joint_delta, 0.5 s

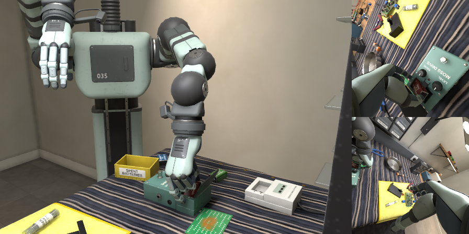R joints 152 5 37 93 38 -22 -3, 555 -69 265, 0 0 -100, 100 0 0, 81, tips 13 -10 103, 18 89 104, 3 90 105, -11 90 102. L joints 108 -9 -20 44 -35 -44 -12, 638 166 47, -21 38 -90, -67 62 41, 30, tips 12 -11 104, 13 -68 105, 5 -38 53, -8 -36 47. Torso joints 655. Camera 1171 50 348, -95 16 -26, 17 99 0

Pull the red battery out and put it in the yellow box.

R499500500499500499500500 L468512523427515427502484t502482498i502518497m500500500r500500500
